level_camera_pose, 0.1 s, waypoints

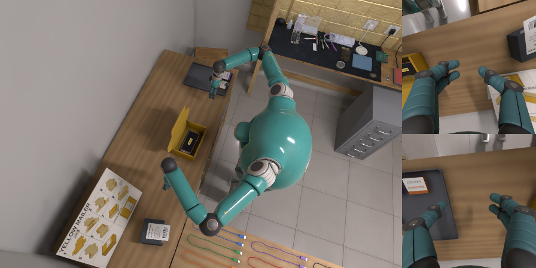R 142 1387 1053, -2 100 -1, -35 -1 -93, 81, tips 0 -52 146, 12 46 147, -12 46 147. L -97 1297 408, 0 100 0, -57 0 -82, 34, tips 0 26 145, 12 -25 147, -12 -25 146. Base. Camera 1510, 3 88 47, 100 -4 0
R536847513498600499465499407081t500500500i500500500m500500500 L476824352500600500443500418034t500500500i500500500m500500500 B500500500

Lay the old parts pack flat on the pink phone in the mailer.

R541847526499600498463498407070t500510500i500495500m500495500 L476824352500600500443500418035t500501500 B499500500
